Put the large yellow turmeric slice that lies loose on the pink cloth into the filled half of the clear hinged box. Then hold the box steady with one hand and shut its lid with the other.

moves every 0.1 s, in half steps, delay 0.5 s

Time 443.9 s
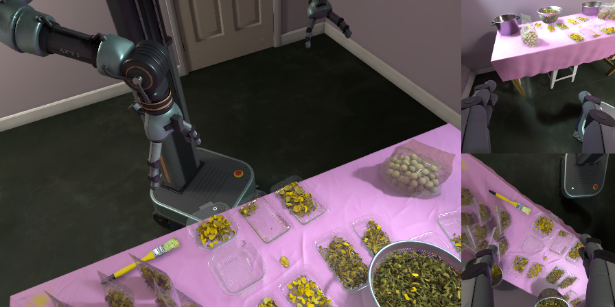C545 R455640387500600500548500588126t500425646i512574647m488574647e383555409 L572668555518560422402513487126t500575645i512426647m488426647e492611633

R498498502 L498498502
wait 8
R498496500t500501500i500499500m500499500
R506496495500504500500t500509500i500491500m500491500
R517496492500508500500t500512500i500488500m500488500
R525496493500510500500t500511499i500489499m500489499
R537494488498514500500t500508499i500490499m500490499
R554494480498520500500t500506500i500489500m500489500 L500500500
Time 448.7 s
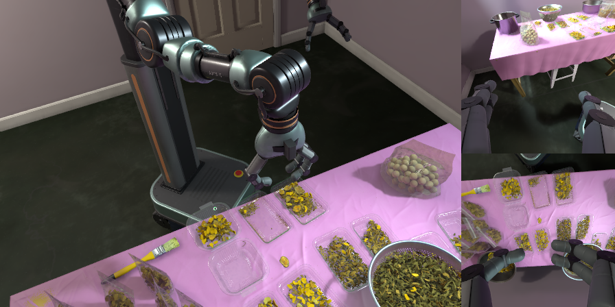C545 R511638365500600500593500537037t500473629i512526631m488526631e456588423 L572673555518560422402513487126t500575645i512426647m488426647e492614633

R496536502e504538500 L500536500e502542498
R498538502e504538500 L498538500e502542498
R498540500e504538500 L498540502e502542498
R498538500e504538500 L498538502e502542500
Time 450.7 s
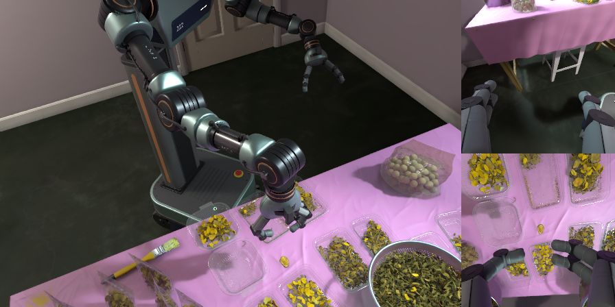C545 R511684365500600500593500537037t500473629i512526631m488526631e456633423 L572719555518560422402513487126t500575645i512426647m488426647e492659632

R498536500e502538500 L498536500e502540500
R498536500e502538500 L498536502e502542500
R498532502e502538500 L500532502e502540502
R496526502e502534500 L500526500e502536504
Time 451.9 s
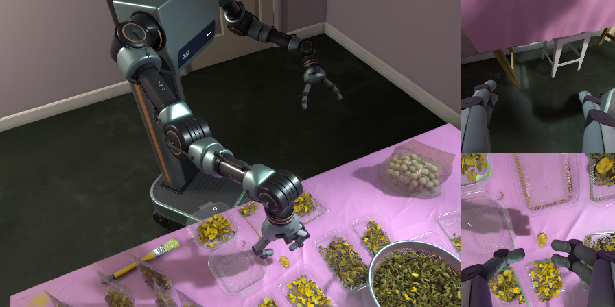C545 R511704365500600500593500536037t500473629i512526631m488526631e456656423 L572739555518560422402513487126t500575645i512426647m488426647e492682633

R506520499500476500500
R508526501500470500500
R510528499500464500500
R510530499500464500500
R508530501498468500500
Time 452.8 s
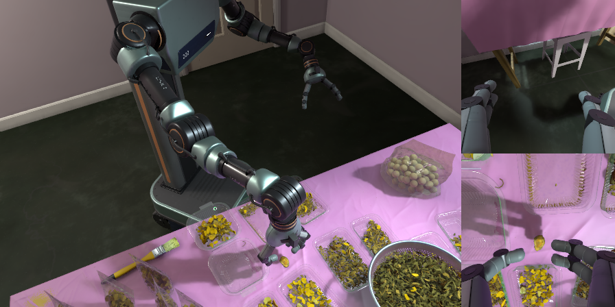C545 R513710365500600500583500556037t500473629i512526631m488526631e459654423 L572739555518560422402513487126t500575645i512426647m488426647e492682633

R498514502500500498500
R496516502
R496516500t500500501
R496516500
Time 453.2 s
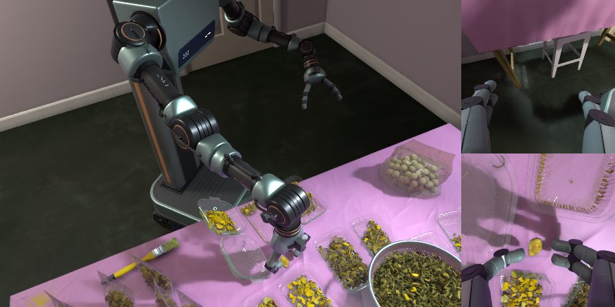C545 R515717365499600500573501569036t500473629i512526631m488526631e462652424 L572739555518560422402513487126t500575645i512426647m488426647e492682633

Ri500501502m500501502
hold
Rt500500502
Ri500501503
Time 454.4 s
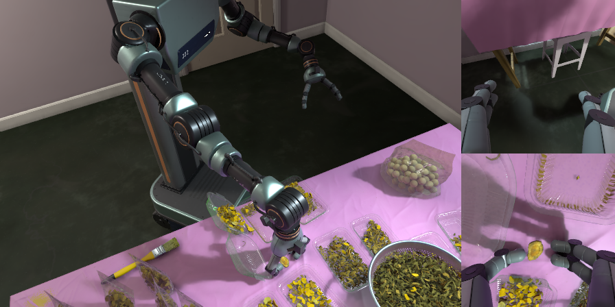C545 R515719365501600499572500569033t500475629i512524630m488524630e462650424 L572740555518560422402513487126t500575645i512426647m488426647e492682633

Rt500503501i500496501m500496501
Rt500504501i500496501m500496501
Rt500504500i500495500m500495500
Rt500499500i500501500m500495500
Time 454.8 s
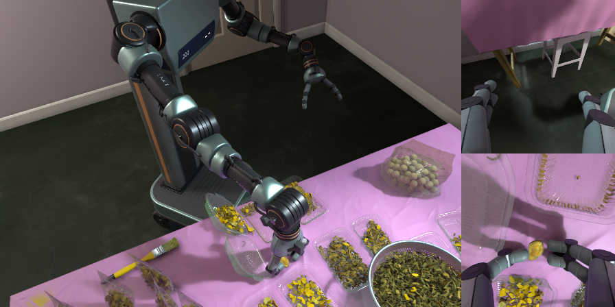C545 R515719364500600500573500569024t500478629i512520630m488519630e462651424 L572739555518560422402513487126t500575645i512426647m488426647e492682633

Ri500501500m500495500
Rm500495500
Rt500501500m500501500
Rt500503500i500499500m500500499
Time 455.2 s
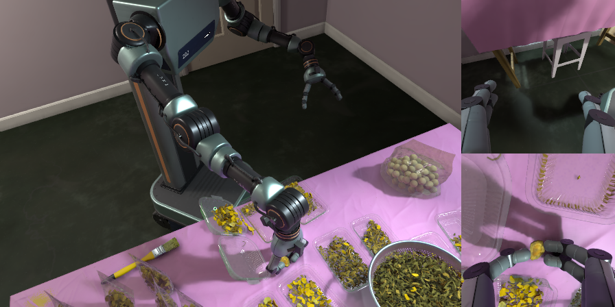C545 R515719364500600500573500569017t500481630i512515631m488514631e462651424 L572739555518560422402513487126t500575645i512426647m488426647e492682633

Rt500504499
Ri500498499m500498499
hold
R496500502
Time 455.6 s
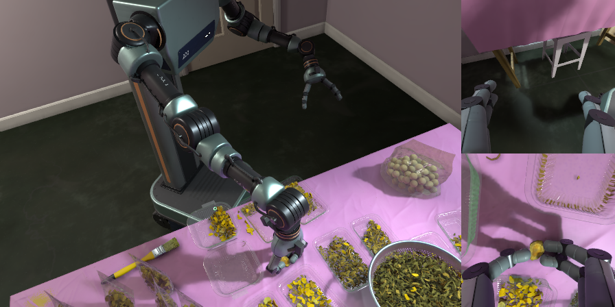C545 R515719365500600500573500569014t500481629i512515630m488509630e462651424 L572739555518560422402513487126t500575645i512426647m488426647e492682633

R496498502
R496492502
R496486502
R498482502i500498500
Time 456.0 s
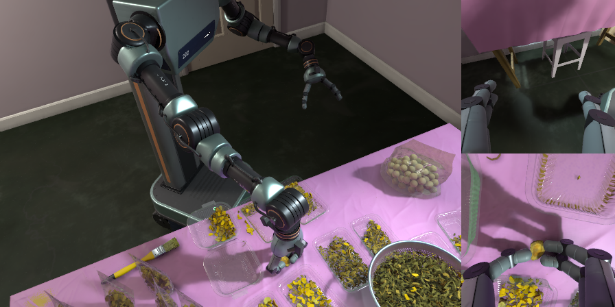C545 R515719364500600500573500569013t500482629i512515630m488510630e462651424 L572739555518560422402513487126t500575645i512426647m488426647e492682633

R498480500
R496482500
R496484502m500498500
hold
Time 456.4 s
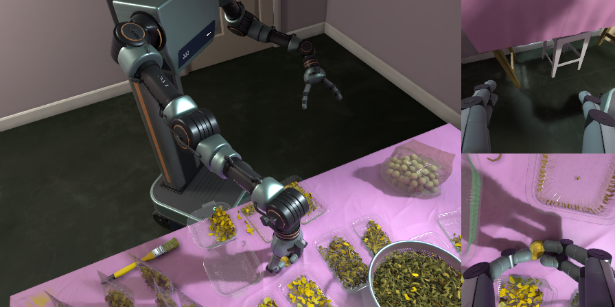C545 R515719365500600500573500569013t500483629i512515630m488510630e462652424 L572739555518560422402513487126t500575645i512426647m488426647e492682633

hold
hold
hold
hold
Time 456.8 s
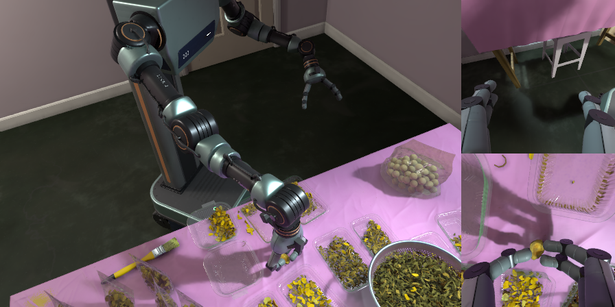C545 R515715364500600500573500569013t500483629i512515630m488510630e461653424 L572739555518560422402513487126t500575645i512426647m488426647e492682633

R498494500 L498496500
R498486500e504480500 L498486500e500490498
R498472502e504468500 L498474502e502476496
R498460502e502458500 L498462502e502464496
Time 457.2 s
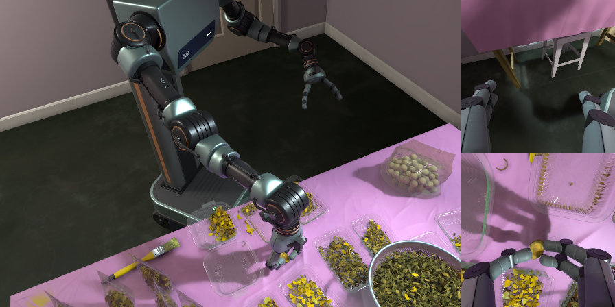C545 R514714365500600500573500569013t500483629i512515631m488510631e461653424 L572739555518560422402513487126t500575645i512426647m488426647e492682633

R496450502e502454500 L498450500e502456500
R496444502e502454500 L498444500e502452504
R498448502e502454500 L498446500e502454504
R498456502e504454500 L498454502e502460500
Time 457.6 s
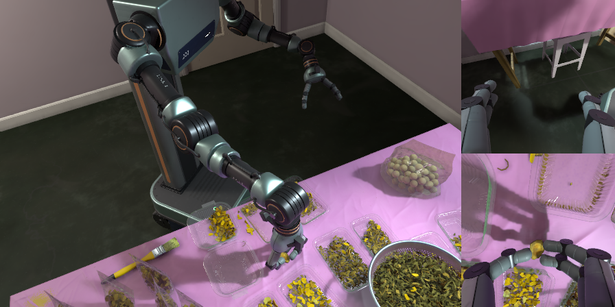C545 R514713364500600500573500569013t500483629i512515631m488510631e461652424 L572738555518560422402513487126t500575645i512426647m488426647e492681633

R498456502e504454500 L500458500e502460496
R496458502e502454500 L500460500e501462494
R496458500e502452500 L498456500e502460496
R498456500e504452500 L498456502e500458498
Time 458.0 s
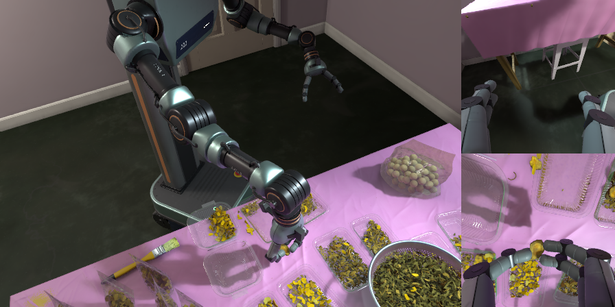C545 R515703365500600500573500569013t500483629i512515631m488510631e461643424 L572728555518560422402513487126t500575645i512426647m488426647e492671634

R498454502e504454500 L498456502e500460498
R498456502e502454500 L498456500e502460496
R496460502e504454500 L498460500e499462494
R496470502e504456502 L498472500e499468488
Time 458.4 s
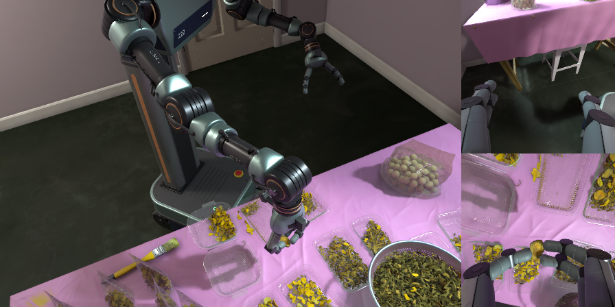C545 R515694365500600500573500569013t500483629i512515631m488510631e461634424 L572719555518560422402513487126t500575645i512426647m488426647e492662634

R498484502 L498484500
hold
hold
hold
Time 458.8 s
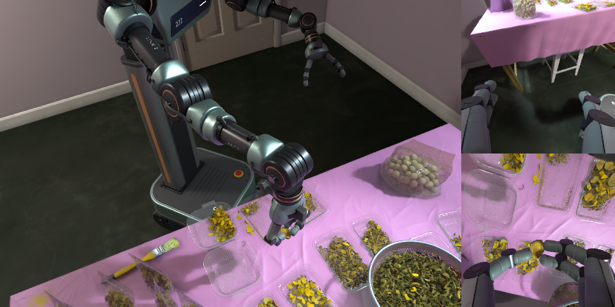C545 R515684365500600500573500569013t500483629i512515631m488510631e461624424 L572709555518560422402513487126t500575645i512426647m488426647e492653634

hold
R496496500
hold
hold
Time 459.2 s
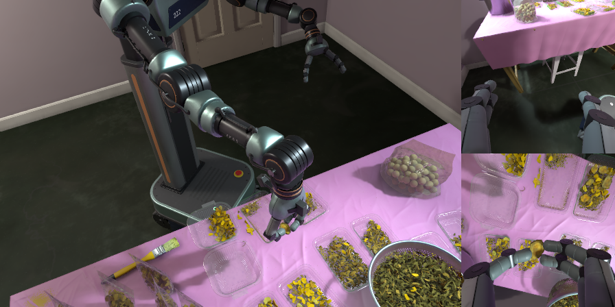C545 R514681365500600500573500569013t500483629i512515631m488510631e461619424 L572706555518560422402513487126t500575645i512426647m488426647e492648633

R483504508498502498500
R466512518494506497500
R452520523491508493500
R445520528489508491500
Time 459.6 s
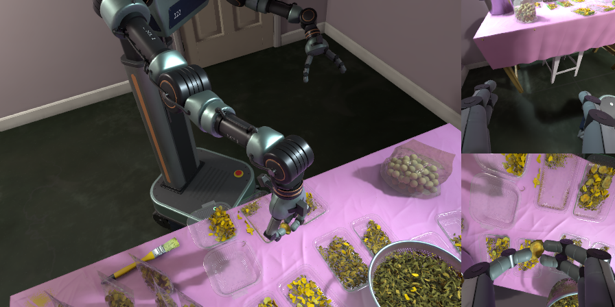C545 R515681365500600500573500569013t500483629i512515631m488510631e461619424 L572706555518560422402513487126t500575645i512426647m488426647e492648633

R439522531489508491500
R431528533489510491500
R420534539485512490500
R414538543483514488500
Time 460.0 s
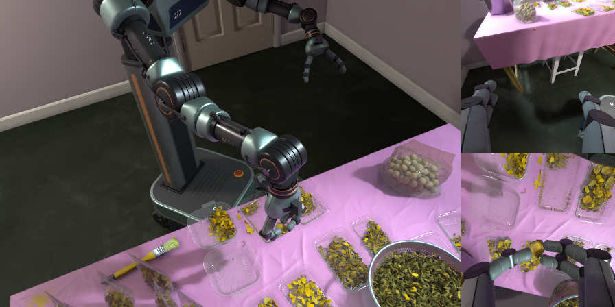C545 R511682366501600498574501567013t500483629i512515631m488509631e455627425 L572706555518560422402513487126t500575645i512426647m488426647e492648633

R410538546484514486500
R412538546485514488500
R414538545485514488500
R432530537489510489500
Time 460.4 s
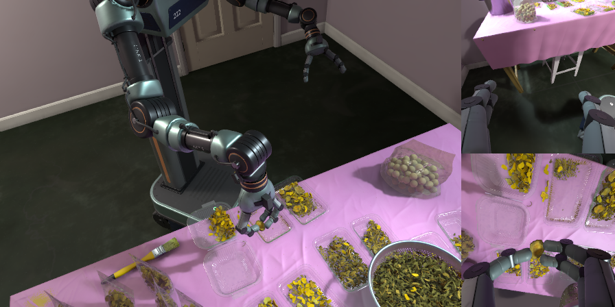C545 R498688372507599488579502562013t500483629i512515631m488509631e433643428 L572706555518560422402513487126t500575645i512426647m488426647e492648633

R454518525493506495500
R475510513496504498500
R490504505
hold
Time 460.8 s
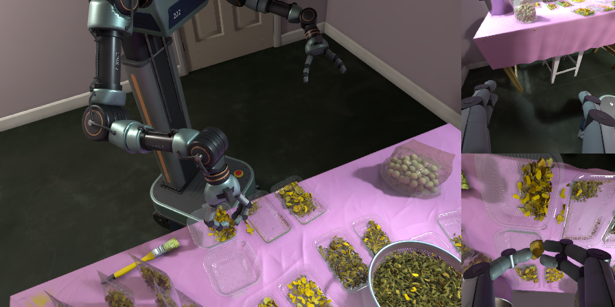C545 R479696381514596474585501553013t500483629i512515631m488509631e400646432 L572706555518560422402513487126t500575645i512426647m488426647e492648633

hold
hold
L498498502
R498498500
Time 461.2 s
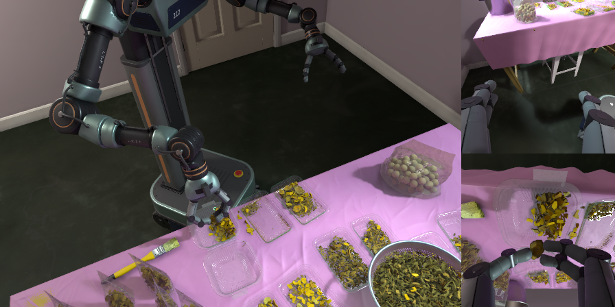C545 R469701387518593467588500548013t500483629i512515631m488509631e384640433 L572706555518560422402513487126t500575645i512426647m488426647e492648633

hold
hold
hold
hold
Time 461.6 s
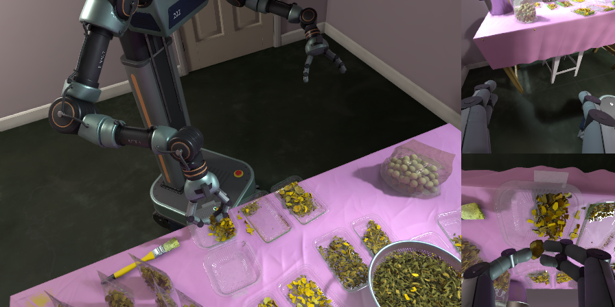C545 R469701387518593467588500548013t500483629i512515631m488509631e384640433 L572706555518560422402513487126t500575645i512426647m488426647e492648633

hold
hold
R498498502500500498500
hold
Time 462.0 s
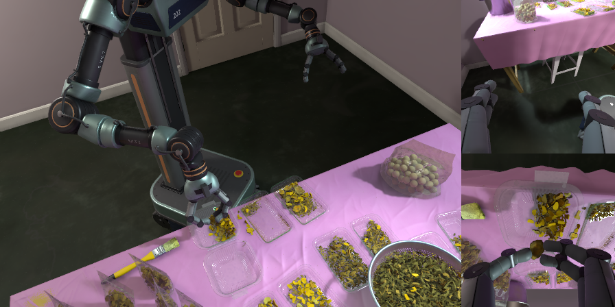C545 R469701387517593467588500548013t500483629i512515631m488509631e384640433 L572706555518560422402513487126t500575645i512426647m488426647e492648633

R498500500
R496508502502502502500
R496516504504506504500
R497526506508508503500
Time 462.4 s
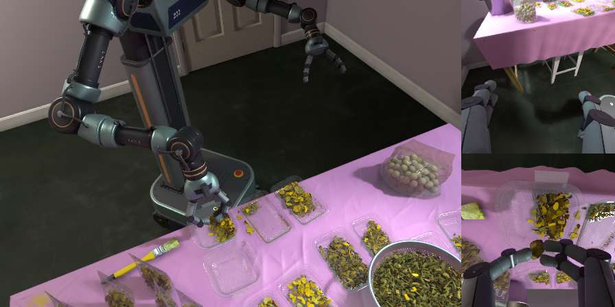C545 R469701387517593467588500548013t500483629i512515631m488509631e384640433 L572706555518560422402513487126t500575645i512426647m488426647e492648633

R497532508510510503500
R493536509511512505500
R495532507509510505500
R497522506506506503500
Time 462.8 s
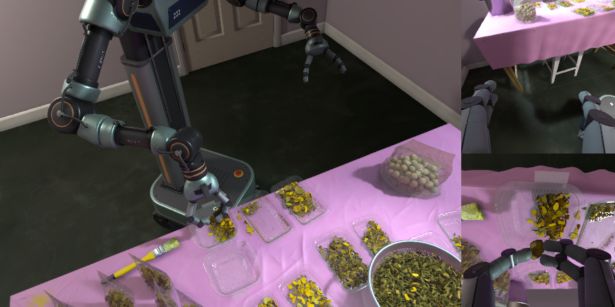C545 R469702387518593467588500547013t500483629i512515631m488509631e384640433 L572706555518560422402513487126t500575645i512426647m488426647e492648633

R496512504504504502500
hold
hold
hold
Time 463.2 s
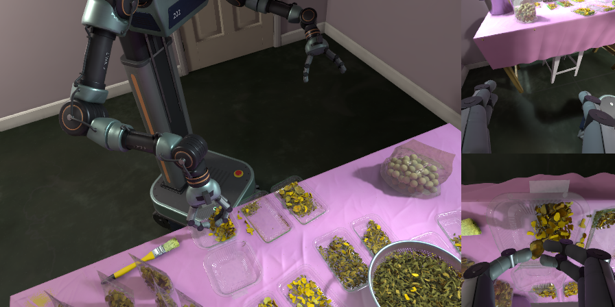C545 R468709389512595473591500540013t500483629i512515631m488509631e388645437 L572706555518560422402513487126t500575645i512426647m488426647e492648633

hold
hold
Rt500503499m500498499
Rt500500499i500501500m500503500
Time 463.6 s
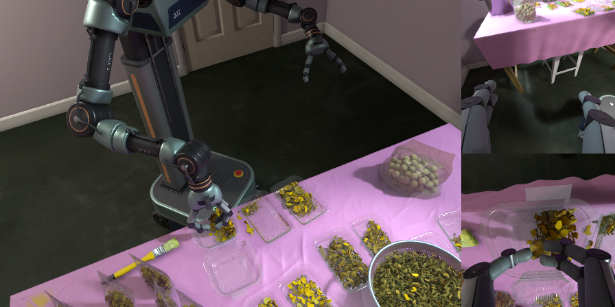C545 R467713389510597476593500537013t500483629i512515631m488509631e390647438 L572706555518560422402513487126t500575645i512426647m488426647e492648633

Rt500496501i500505500m500510500
Rt500493501i500508500m500513500
Rt500494500
hold
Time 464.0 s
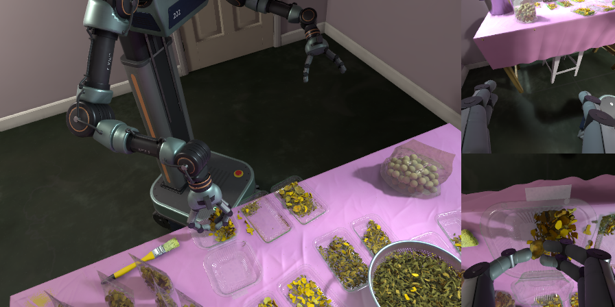C545 R467713389510597476593500537013t500483629i512515631m488509631e390647438 L572706555518560422402513487126t500575645i512426647m488426647e492648633

hold
hold
hold
hold
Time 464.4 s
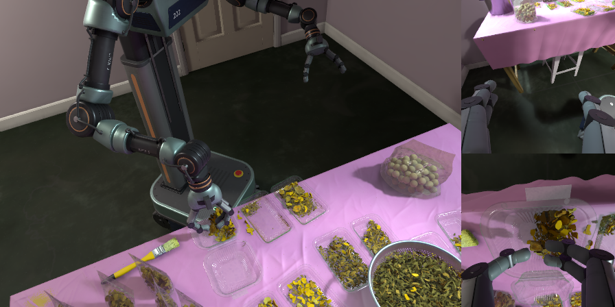C545 R467713389510597476593500537022t500479630i512519630m488517631e390647438 L572706555518560422402513487126t500575645i512426647m488426647e492648633

hold
R500490502
R498478500
R494470499
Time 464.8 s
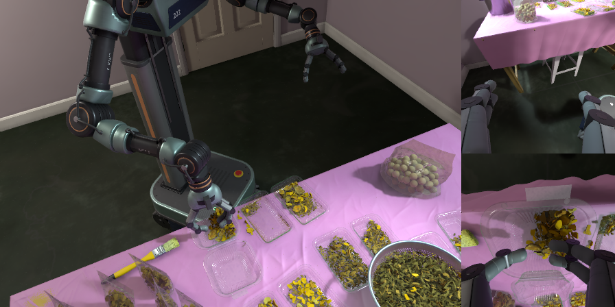C545 R467713389510597476593500537030t500476629i512523631m488523631e390647438 L572706555518560422402513487126t500575645i512426647m488426647e492648633

R485470494504500502500
R468482487508500503500
R452494481511500505500
R445502478511500505500
